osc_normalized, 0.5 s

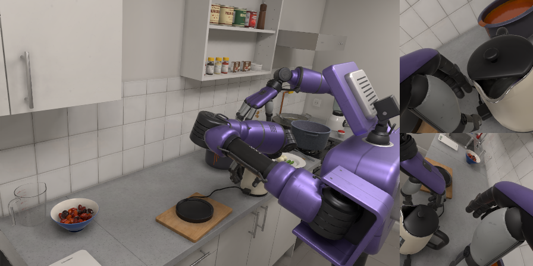R 697 -290 330, 0 0 -100, 33 95 0, 166, tips 26 -14 217, 37 177 219, 7 178 220, -22 179 213, -48 176 183. L 597 -105 106, 8 -8 -99, -98 -20 -6, 60, tips 26 -39 218, 37 -125 220, 7 -125 219, -22 -126 213, -48 -129 191. Camera -146 1219 875, 60 -72 -34, -74 -66 10

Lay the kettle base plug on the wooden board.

[0.000, 0.000, 0.000, 0.000, 0.000, 0.000, -0.97, 0.000, 0.000, 0.000, 0.000, 0.000, 0.000, 0.000, 0.000, 0.000, 0.000, 0.000, 0.000, 0.000, 0.000, 0.000, -0.018, -0.064, -0.203, -0.007, 0.005, -0.094, 0.30, 0.000, 0.000, 0.000, 0.000, 0.007, 0.000, 0.000, 0.008, -0.001, 0.000, 0.007, 0.000, 0.000, 0.000, 0.000]
